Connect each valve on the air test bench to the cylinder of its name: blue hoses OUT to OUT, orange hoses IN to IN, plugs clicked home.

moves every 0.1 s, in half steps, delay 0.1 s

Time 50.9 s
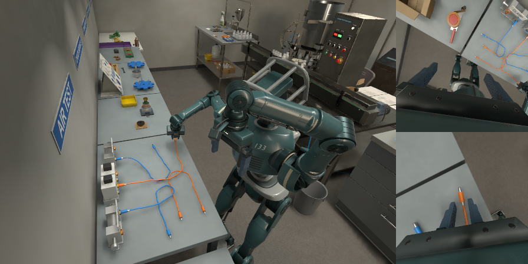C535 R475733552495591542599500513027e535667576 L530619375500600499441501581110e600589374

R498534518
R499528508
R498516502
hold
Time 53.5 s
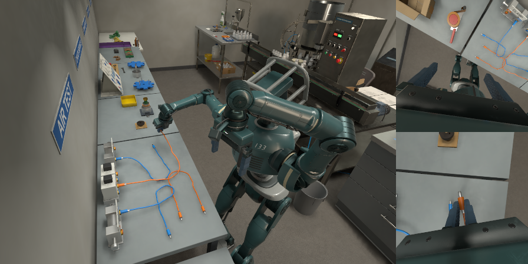C535 R449714544474591532576500565012e524664574 L530619375500600499441501581110e600589374

R439502472500462502500e465500487
R439502472500462502500e467502487
R439502472500462500500
R439502472500462500500
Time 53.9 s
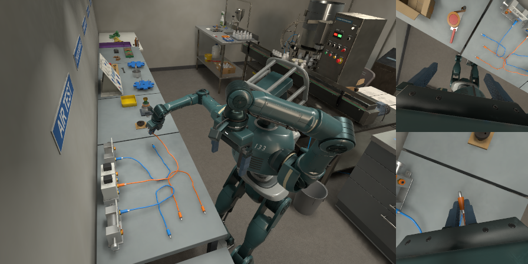C535 R436715538465591523555500583012e517663571 L530619375500600499441501581110e600590374

R441502472500464500500
R439502470500462500500
R439502470500462500500
R439502472500462500500
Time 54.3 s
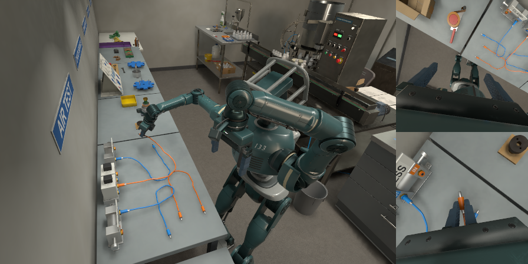C535 R423715531460591513530500595012e509662568 L530619375500600499441501581110e600590374

R441502472500462500500
R441502472500462500500
R441504472500462500500
R445518473500462500500
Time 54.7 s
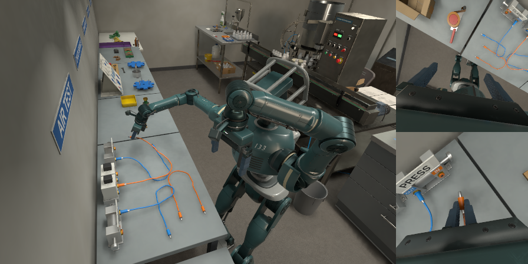C535 R410715525458591501503500600012e500660563 L530619375500600499441501581110e600590374

R451534477500462500500
R462550484500466500500
R471556487500470500500
R479550490500476500500
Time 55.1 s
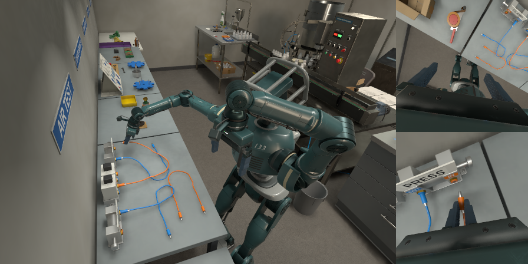C535 R401722521459591491480500598012e492660556 L530619374500600499441501581110e600590374

R485534493500484500500
R494518497500492500500
hold
hold
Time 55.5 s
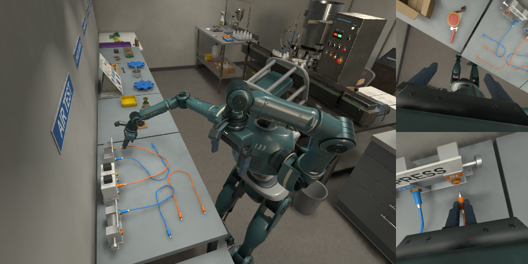C535 R398730519460591486467500594012e488661552 L530619374500600499441501581110e600590374

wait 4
R492500497500498500500
R481500492e483494486
R481500490
R483498494
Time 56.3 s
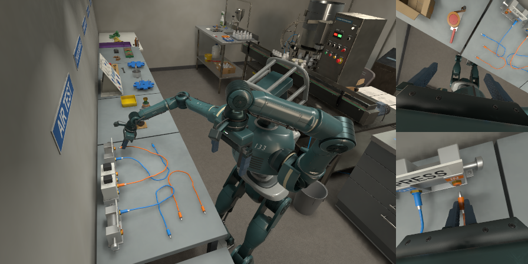C535 R396730519460591486466500594012e487660551 L530619375500600499441501581110e600589374

R488500497
R488500497
R489500495
R489498495500500502500
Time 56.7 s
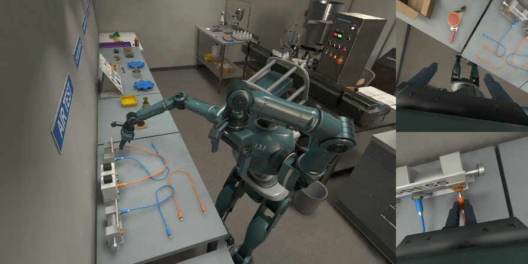C535 R393730518460591486467500594012e484660548 L530619375500600499441501581110e600589374

hold
R494502499
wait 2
R483500496498500504500
R473500491497500506500
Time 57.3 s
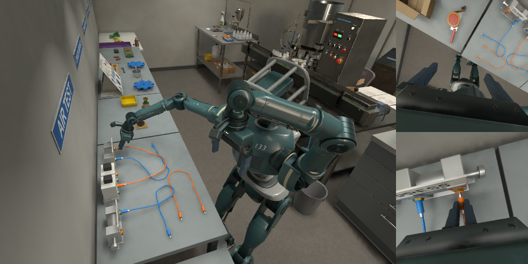C535 R392729517460591486467500594012e484660547 L530619375500600499441501581110e600589374

R465498487497500508500
R460498486
hold
R465498487
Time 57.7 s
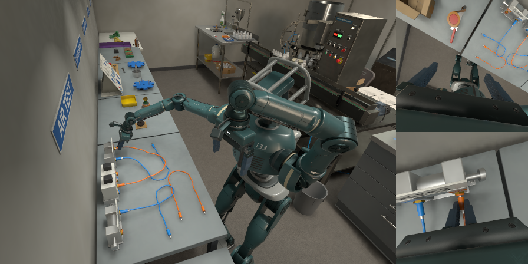C535 R391729517460591485466501594012e482661545 L531618375500600499441501581110e600589374

hold
R471498491
R481498494
R494498499499502508500
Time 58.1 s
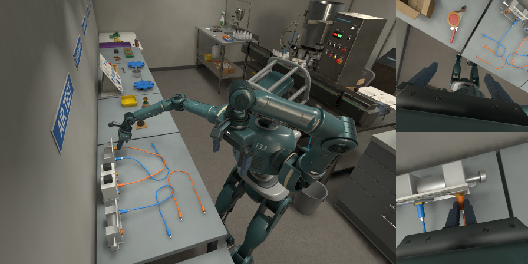C535 R390729516460590485466501594012e481661544 L531618375500600499441501581110e600589374

R502498500
R506498501498500502500
R506498501
hold
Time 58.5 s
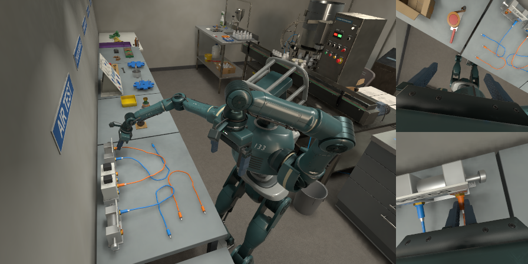C535 R390729516458589485467500594012e483660546 L529619374500600499441501581110e600589374

hold
R506498501500500500516
hold
hold
hold
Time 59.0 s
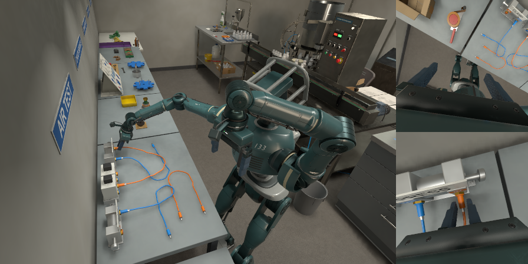C535 R391729517458589485467500594027e484660547 L530619375500600499441501581110e600589374

hold
hold
R502492502500504500500
R506478501500510500500
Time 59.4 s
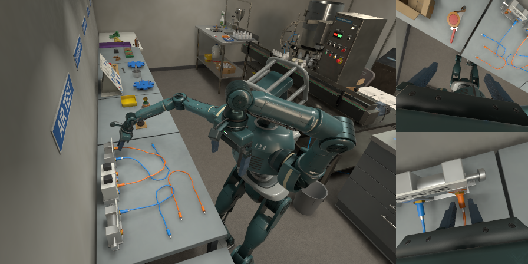C535 R391729517458589485467500594028e484660547 L530619375500600499441501581110e600589374

R512464503500518500500
R519454506500524500500
R527454507500530500500
R533464511500534500500
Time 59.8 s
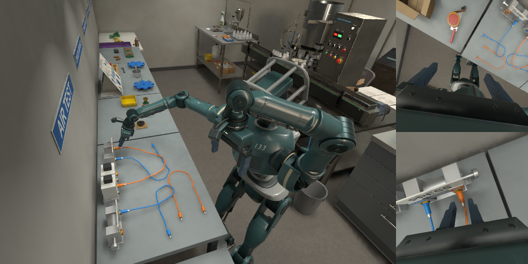C535 R393722518457589490478500598028e486659550 L530619374500600499441501581110e600589374

R537478510500536500500
R539492512500538500500
R543500512500538500500
R545504512500538500500
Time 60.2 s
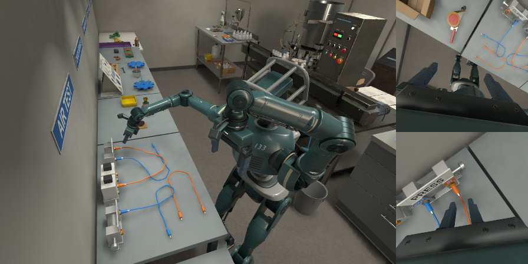C535 R402717520456590503507500600028e491659555 L530619374500600499441501581110e600589374

R545504512500536500500
R545504512500536498500
R545504512498536498500
R545504512498538500500
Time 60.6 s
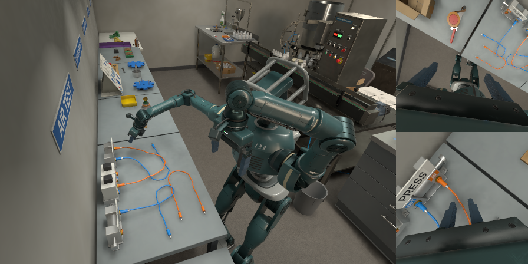C535 R412718523459590515533500594028e495659559 L530619375500600499441501581110e600589374

R545504512500538500500
R545504512500536498500
R545506512500536498500
R548510513500536500500
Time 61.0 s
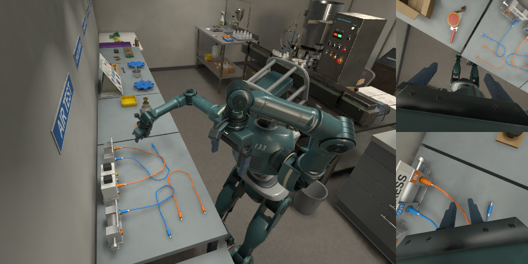C535 R421719525464590523555500584028e498660561 L530619375500600499441501581110e600589374

R552516513498536500500
R556524515498536498500
R558532516500536498500e515510511 Le500500500
R558538516500532500500
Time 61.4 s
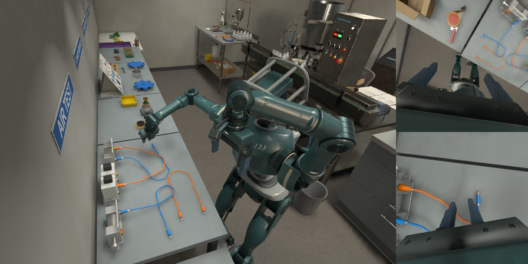C535 R433723528473591532577500564028e501660563 L530619375500600499441501581110e600589374

R549534511498526500500
R539528510500518500500
R523518506500510500500
R508508501
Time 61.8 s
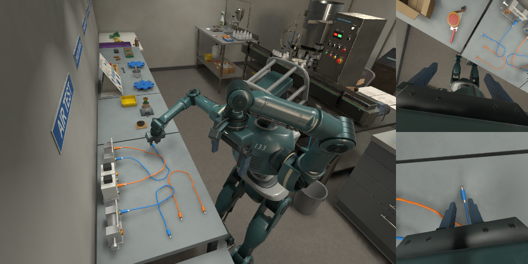C535 R443730531479591537587500550028e504662565 L530619375500600499441501581110e600589374

R502502500500502498500
hold
R500500500500500500500
hold
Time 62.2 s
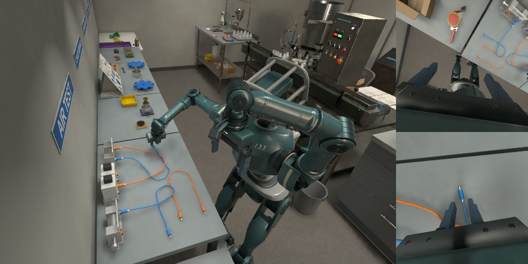C535 R443730531480591537587500548028e504662565 L530619374500600499441501581110e600589374

hold
R495510509
R490520517500498500500
R488532523
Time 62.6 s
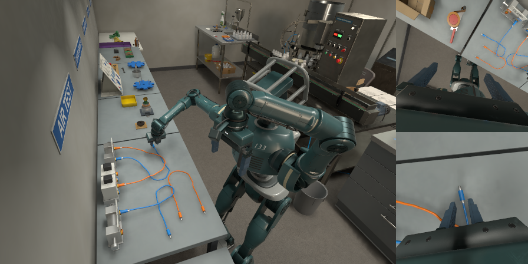C535 R443732532480591537587500549028e504662565 L530619374500600499441501581110e600589374

R488538521500498500500
R491536513500498500500
R495528507
R498514502
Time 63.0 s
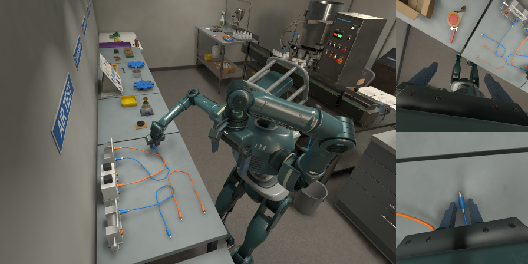C535 R441739536479591537587500550028e503661565 L530619375500600499441501581110e600589374

hold
R500504502500500500472
hold
R500506500
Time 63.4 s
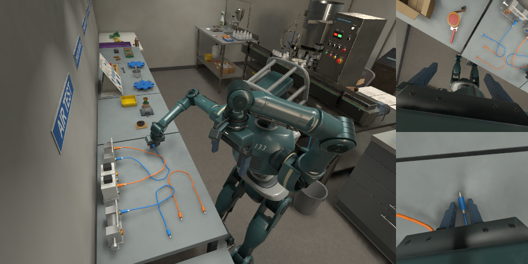C535 R440740536479591537587500550023e503661564 L530619374500600499441501581110e600589374

hold
hold
hold
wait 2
R500486496500496500500
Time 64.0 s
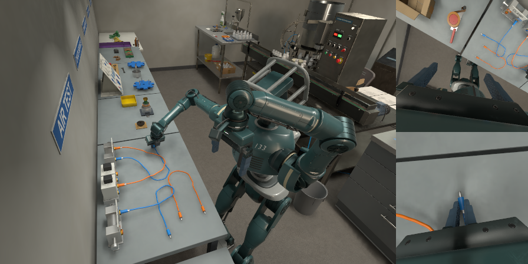C535 R440740536479591537587500550011e503661564 L530619374500600499441501581110e600589374

R497464492500494500500
R497434486500490500500
R498412478500488500500
R497398472500486500500
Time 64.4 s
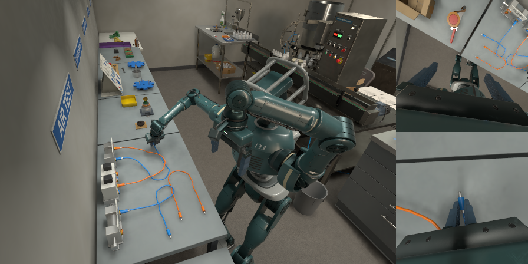C535 R440735535478591536585500553011e505661565 L530619375500600499441501581110e600589374

R495400466500484498500
R493412446500476498500
R492432422500470500500
R490460402500464500500
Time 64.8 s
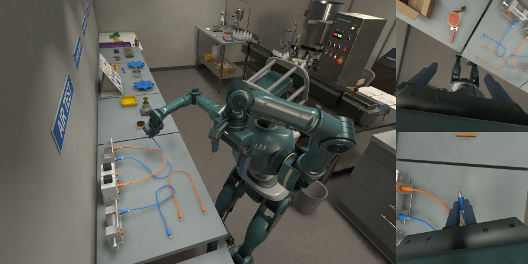C535 R439712526473591532576500565011e504661565 L530619375500600499441501581110e600589374

R489486391500462500500
R489500387500462500500
R489504387500462500500
R489504387500462500500e446482443
